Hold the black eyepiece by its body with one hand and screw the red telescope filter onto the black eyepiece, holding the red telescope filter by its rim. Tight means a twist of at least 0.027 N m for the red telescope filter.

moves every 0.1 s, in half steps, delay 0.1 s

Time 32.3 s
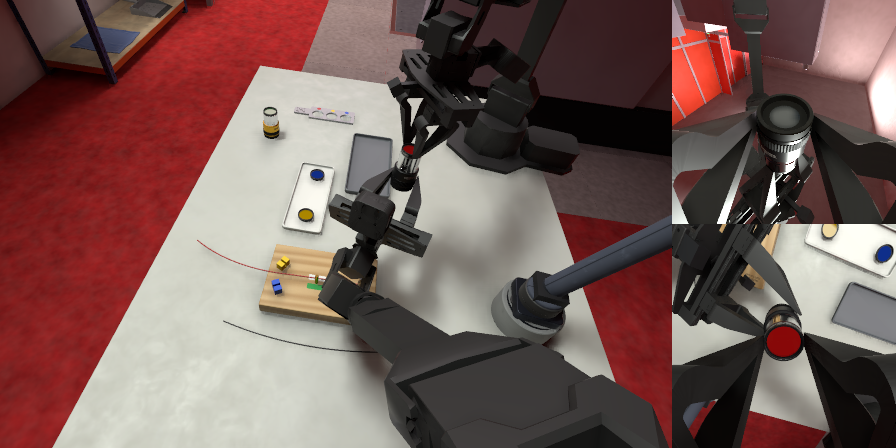C549 R534583359499600499471501596030 L534593358545469584413505549037

hold
R498478502496502504500
R500480502496514504500
R502480504496534502500
R502480504494570502500
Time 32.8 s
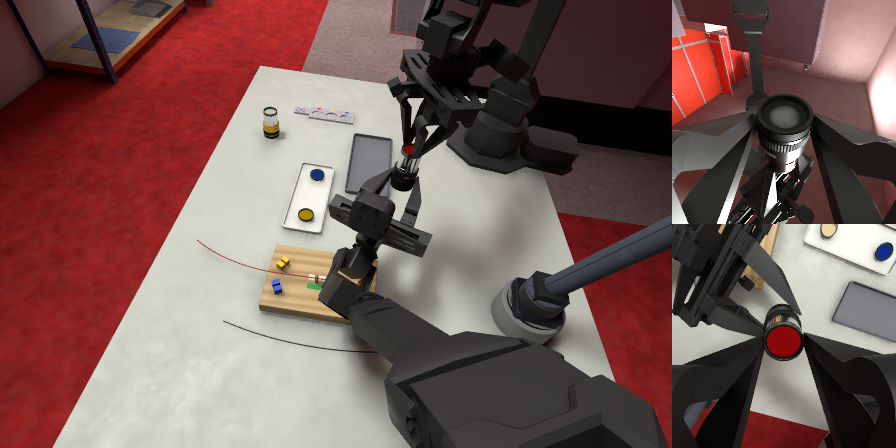C549 R534583359499600499475501597030 L534593358545469584413505549037

R502480504494600502500
R502480506494620502500
R500480506494628502500
R500480506494630502500
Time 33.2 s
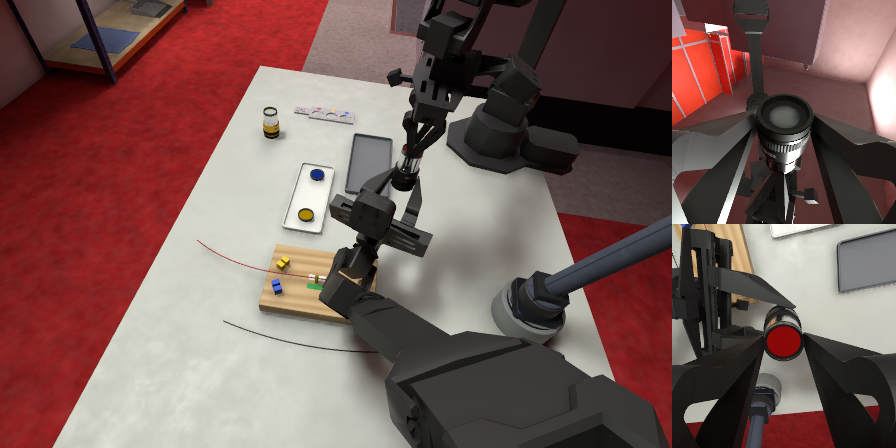C549 R535583359499600499533502594030 L535593358545469584413505549037

R499480508494630502500
R497480508492628501500
R497480508492628501500
R497480508492630501500
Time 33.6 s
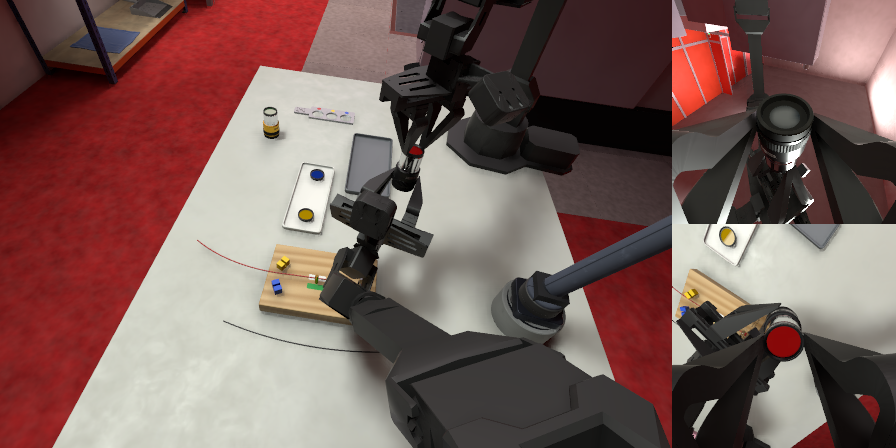C549 R535583359499600498589502545030 L535593358545469584413505549037

R497480508494632500500
R497480508494632500500 L498478500506500500500
R498478506494630502500
R498480506494630502500
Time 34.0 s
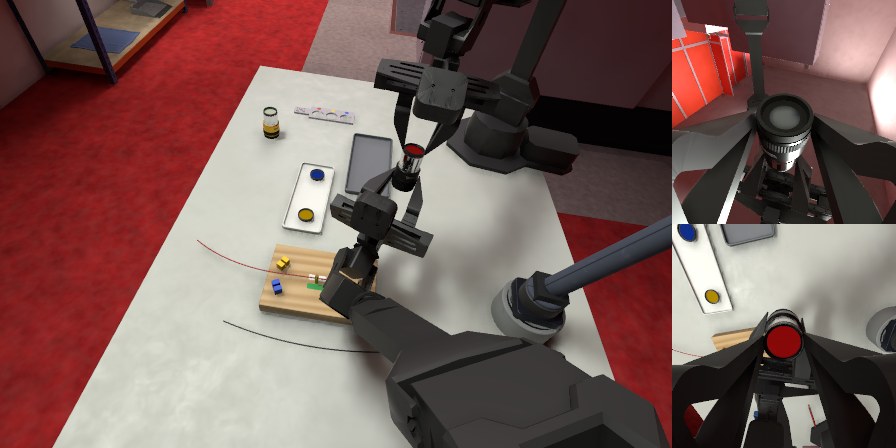C549 R535583359499600498595501469030 L535593358545469584413504549037

R498480506494630502500
R498480506494630502500
R500480504494630502500
R500480504494630502500
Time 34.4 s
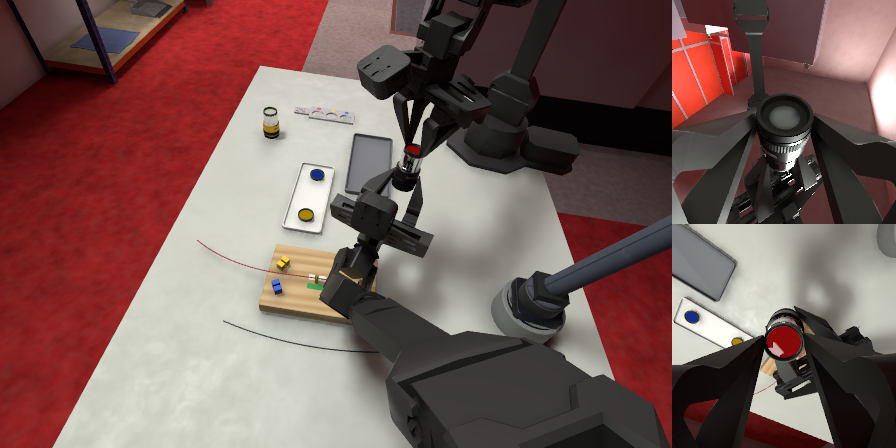C549 R535583359498600498545499411030 L535593358545469583413504549037

R500480504494630502500
R502480504494630502500
R502478504494630502500
R502478504494628502500
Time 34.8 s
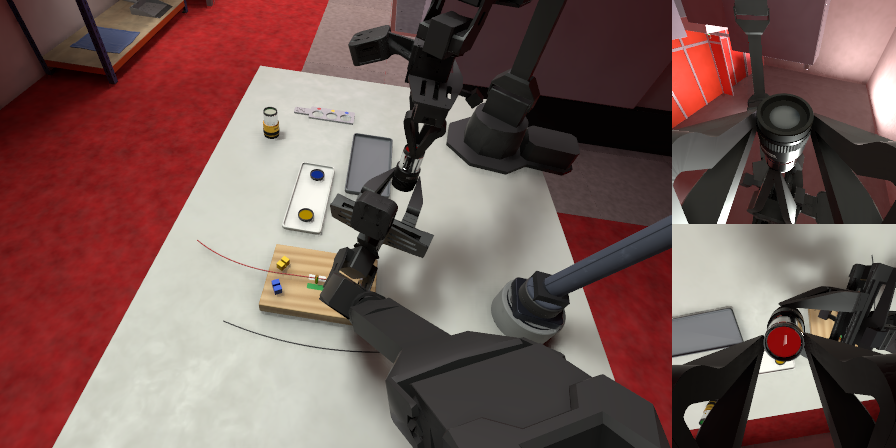C549 R534583360498600499469498405030 L535593358545469583413504549037

R502478502492628499500
R502478502492628499500
R502478500492628501500
R502478500494630502500
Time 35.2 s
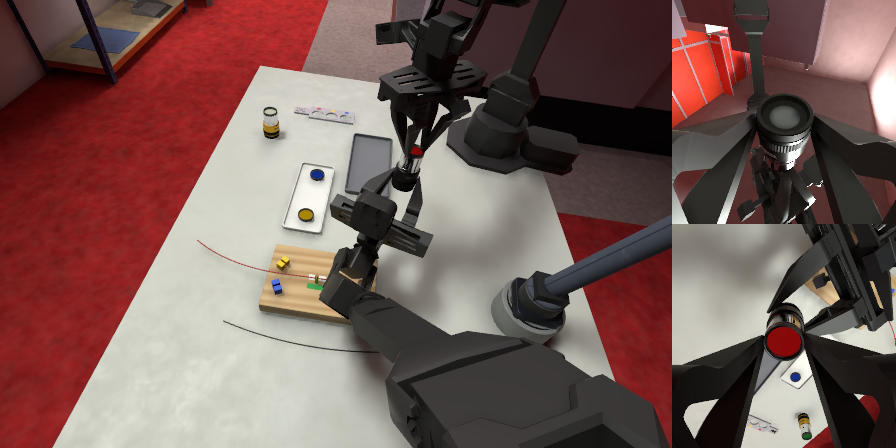C549 R534583360498600499411498454030 L535593358545469583413504549037

R502478500494630502500
R502478500494630502500
R500480500494622502500
R500480500494584502500
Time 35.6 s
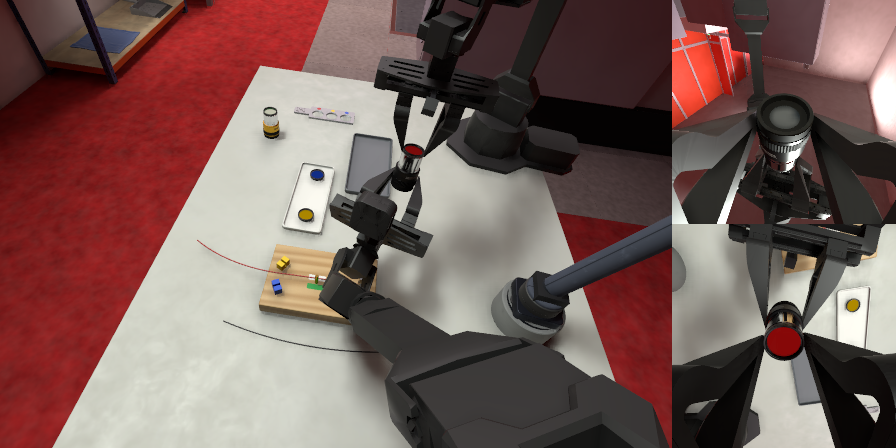C549 R535583360499600499405499530030 L535593358545469584413504549037

R498480500494544504500
hold
R498480500496504504500
hold
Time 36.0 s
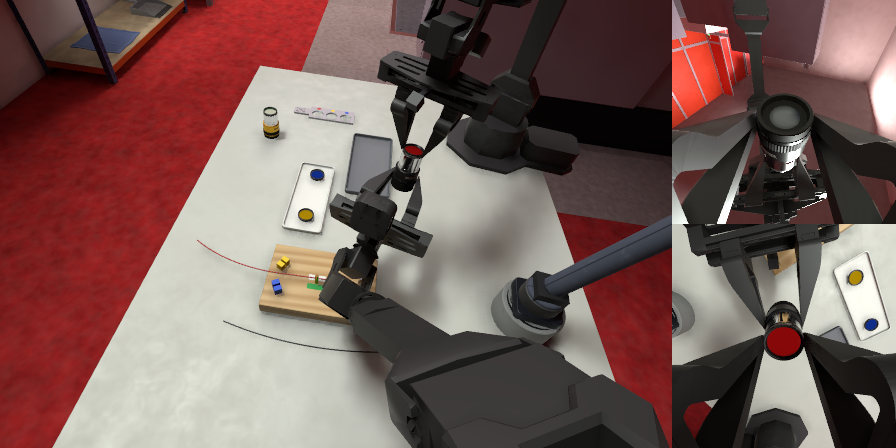C549 R535583360499600499416499555030 L535593358545469584413504549037

hold
R498480500496502504514
hold
hold
hold
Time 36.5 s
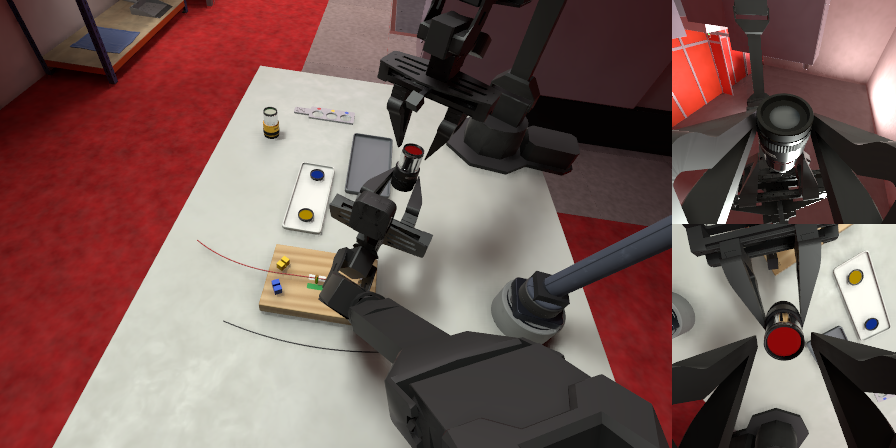C549 R535583360499600499416499555044 L535593358545469584413504549037

R498480500496498504500
R498478500496486504500
R500476500496468504500
R500476500496432504500
R498476500498398506500
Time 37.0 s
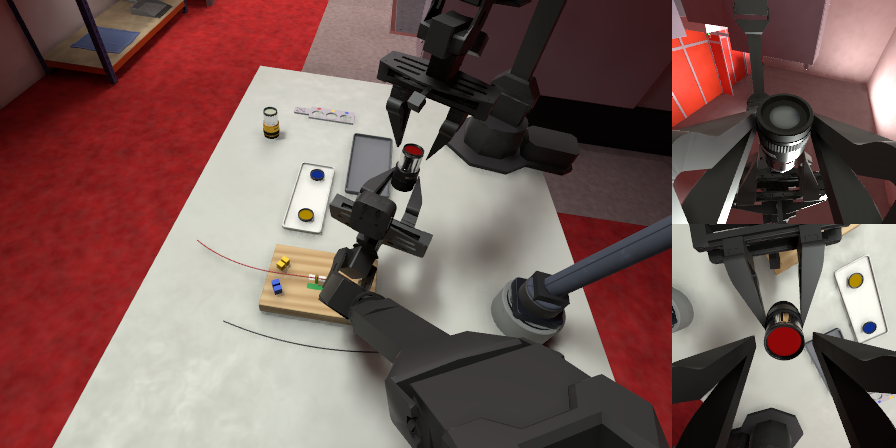C549 R535583360499600499413499549044 L535593358545469584413504549037

R498478500498374506500
R498478500497370508500
R500478502498394506500
R500478502496420506500
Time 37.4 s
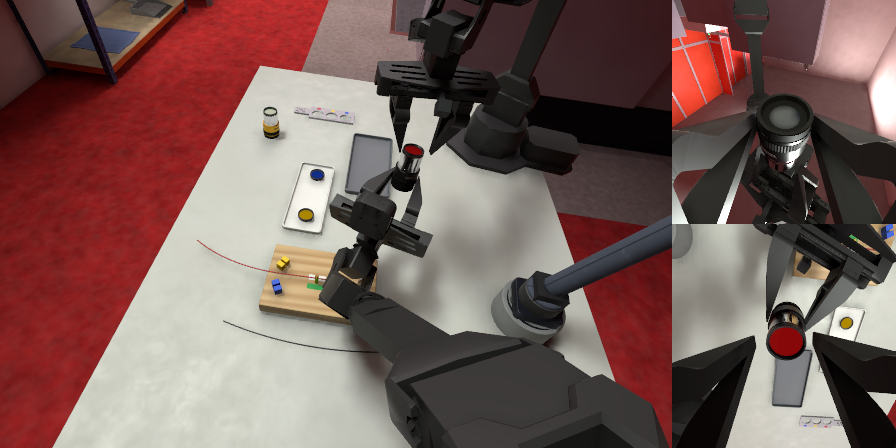C549 R535583360499600499401499484044 L535593358545469584413504549037

R500478502496416506500
R500478502497394508500
R502478502497374508500
R502478502497366508500
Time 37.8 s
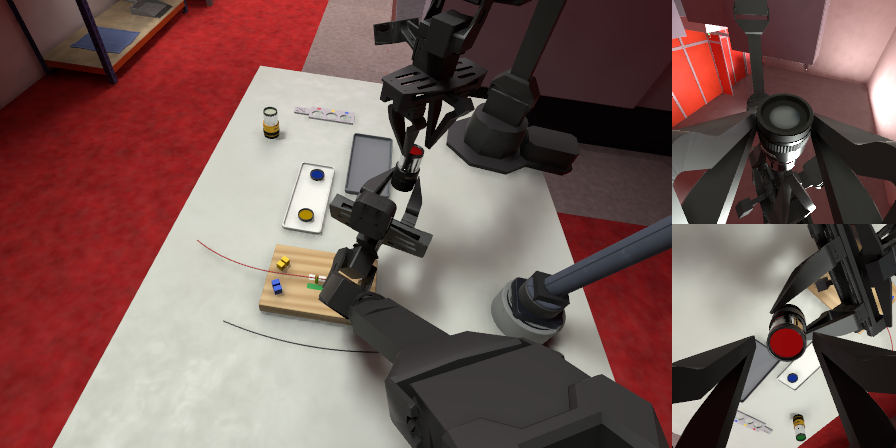C549 R535583360499600499425499434044 L535593358545469584413504549037

R502476502497366508500
R502476502497366508500
R502476502497366508500
R502476502497364508500
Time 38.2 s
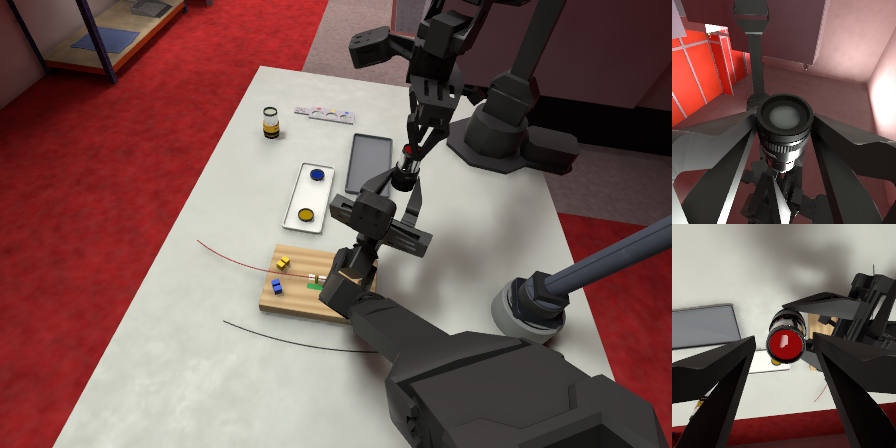C549 R535583360499600499496499400044 L535593358545469584413504549037

R502476502497364508500
R502476502497364508500
R502476502497366508500
R502476502495366508500
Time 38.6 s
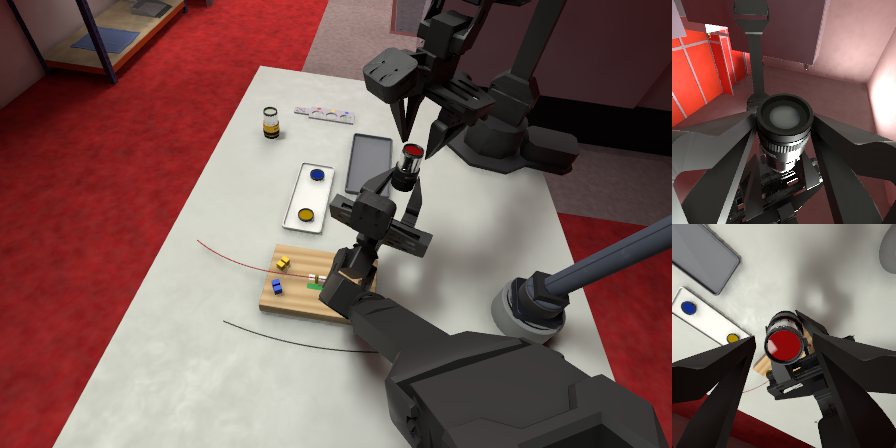C549 R535583360499600499571500429044 L535593358545469584413504549037

R502476502495366508500
R500476502495364508500
R500476504497366508500
R500476504497366508500
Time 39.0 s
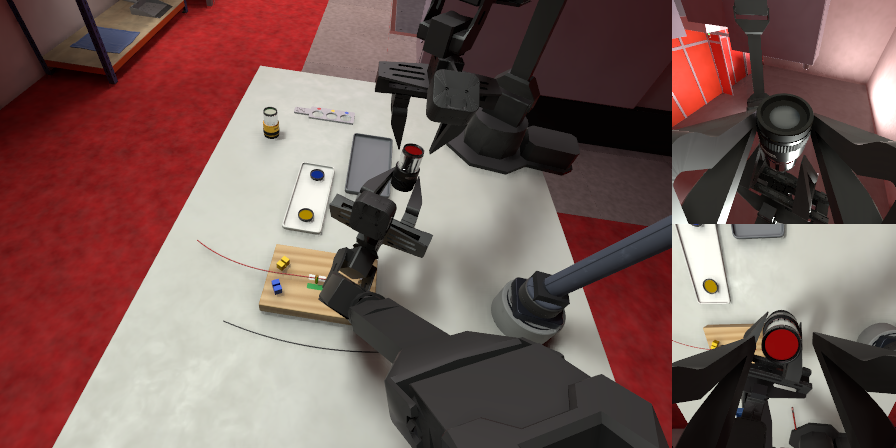C549 R535583360499600498600501503044 L535593358545469584413504549037

R502476504497366508500
R502476504497366508500
R502476504497366508500
R502476504497366508500
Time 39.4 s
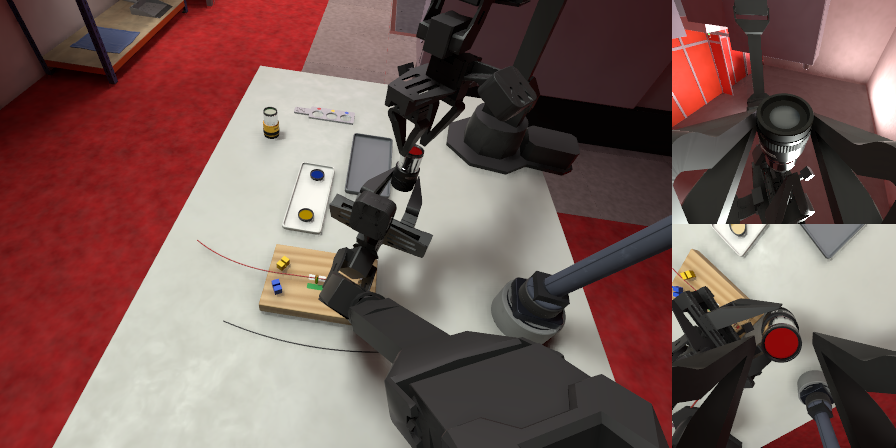C549 R535583360499600498566502575044 L535593358545469584413504549037

R500476504497364508500
R500476504497372508500
R500476504498410506500
hold
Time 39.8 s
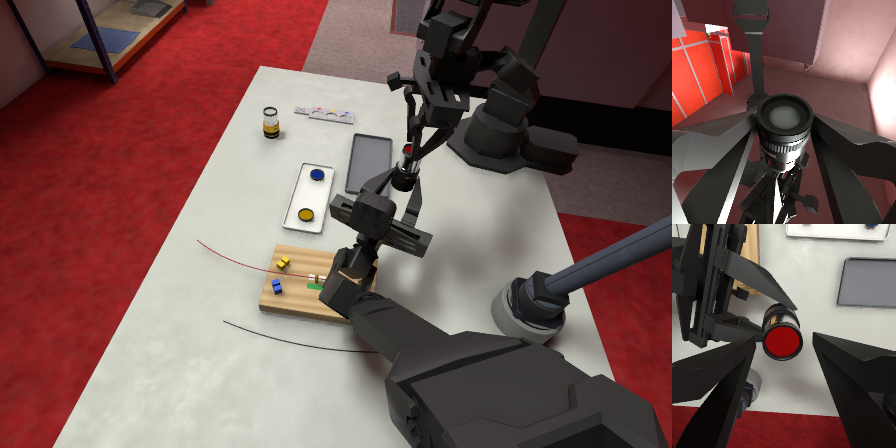C549 R535583360499600498491501600044 L535593358545469584413504549037

R500476504496486504500
hold
hold
R500476502496500506482
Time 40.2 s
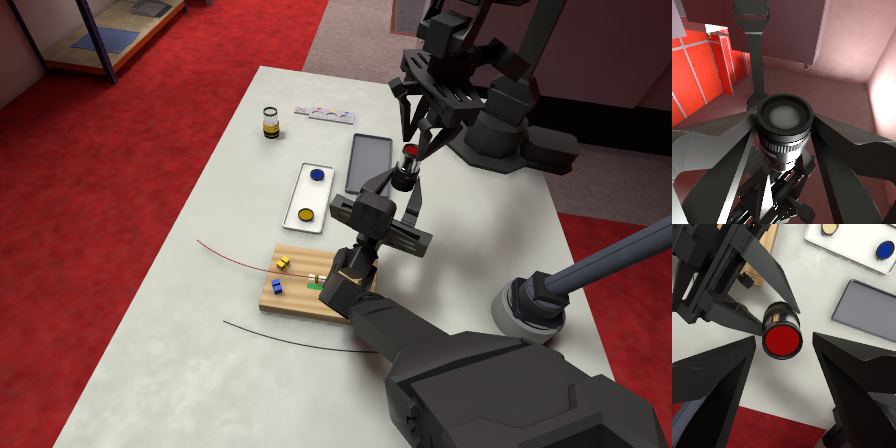C549 R535583360500600499471501596044 L535593358545469583413504549037

hold
hold
hold
R500476502494502504500
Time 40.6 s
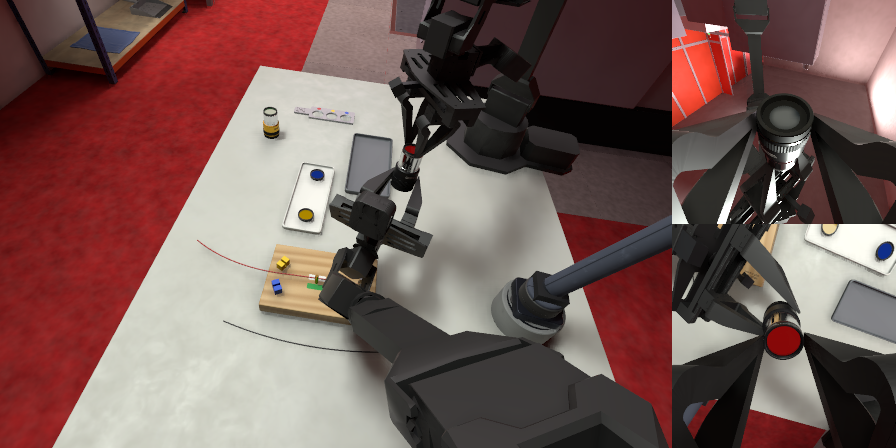C549 R535583360499600499471501596030 L535593358545469584413505549037

R500478502496514504500
R500480502496534502494
R500480502494570502500
R500480502494600502500
